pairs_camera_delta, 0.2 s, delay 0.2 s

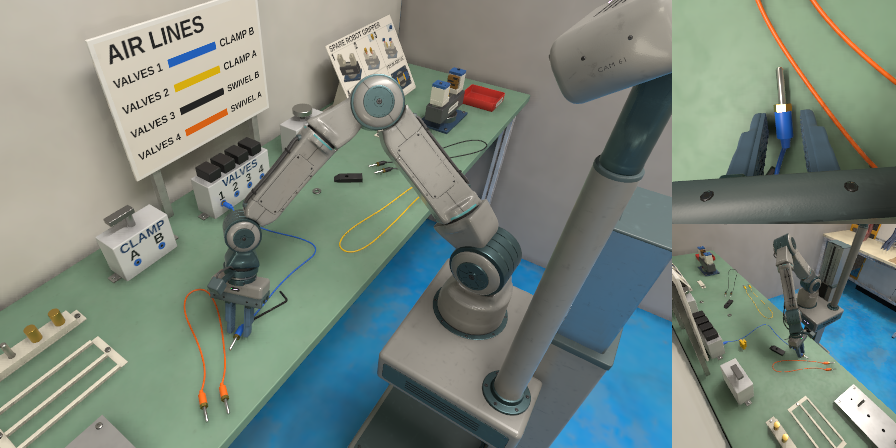R -205 221 949, -10 93 35, -96 -18 20, 26. Base. Camera 810, 0 -75 -66

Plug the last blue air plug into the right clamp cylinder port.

position x=+0 y=+0 z=+0 rotation rx=+0.0 ry=+0.0 rz=+0.1 grip=-26 | base forward=+0 left=+0 turn_left=+0.0
